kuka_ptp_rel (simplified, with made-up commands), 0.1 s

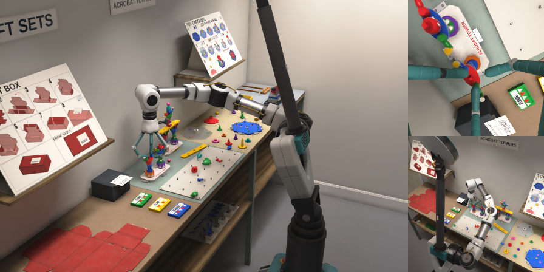R joints 124 4 -92 55 -78 97 115, 686 97 83, 1 0 -100, -45 90 0, 29, tips 0 -20 168, 19 11 168, -18 10 169. Torso joints 127. Camera -228 1682 1002, 35 -84 -40, -92 -39 0

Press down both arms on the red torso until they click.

PTP_REL {A1 0.28, A2 -0.04, A3 0.13, A4 -0.14, A5 0.13, A6 0.28, A7 -0.05}
GRIP(38.9)
SET_middle({middle_x -0.9, middle_y 0.9, middle_z -0.3})
